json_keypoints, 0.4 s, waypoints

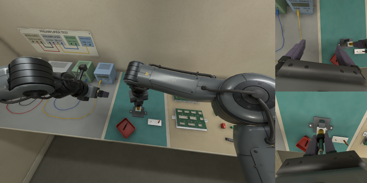R 522 35 127, 0 0 -100, 31 -95 0, 24. L 511 248 234, 49 -10 -86, -20 -98 0, 94. Camera 232 8 665, 58 6 -81, 11 -99 0
{"right": {"points": [521.8, 35.0, 247.0, 515.7, 55.4, 126.9, 529.0, 13.9, 127.0]}, "left": {"points": [452.0, 259.7, 337.6, 499.9, 192.0, 233.9, 522.5, 303.3, 233.9]}}

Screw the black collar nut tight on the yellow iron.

{"right": {"points": [521.5, 34.1, 246.9, 527.0, 43.2, 127.0, 516.9, 26.0, 126.8]}, "left": {"points": [451.6, 259.9, 337.1, 499.4, 192.3, 233.4, 522.0, 303.6, 233.4]}}
